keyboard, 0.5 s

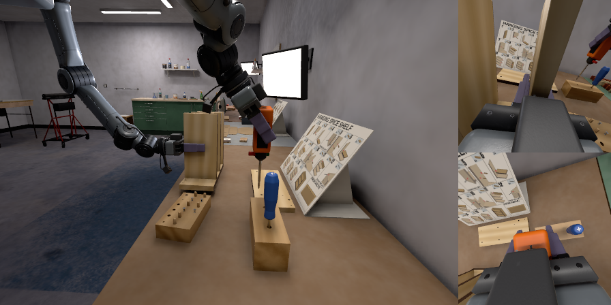R 95 106 534, 58 81 6, -4 11 -99, 46. L -93 211 788, 100 -2 -8, -8 -7 -99, 22. Base. Camera 1227, 1 28 96, 100 -2 0

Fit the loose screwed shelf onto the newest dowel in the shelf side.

R> d13 f20 s18 k5 x10 L> a1 f17 s12 i5 x22
